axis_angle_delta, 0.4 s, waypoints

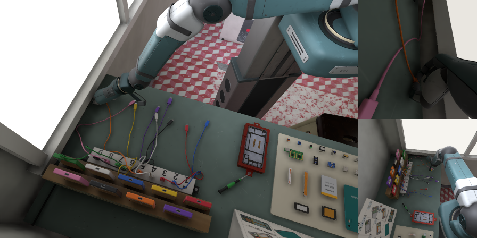R -103 -657 800, -46 -24 -85, 33 -94 9, 1, tips 17 34 106, 19 57 108, 6 44 67. Base. Camera 414 -503 1599, -43 15 -89, 18 98 7

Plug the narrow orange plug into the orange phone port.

position: 0.2 0.2 -0.5; rotation: 0.17 -0.74 -0.65 16.2; gripper: 0.0; thumb: 0.2 1.1 -0.5; index: 0.2 -1.1 -0.6; middle: 0.0 0.0 -0.4
base: 0.0 0.0 0.1
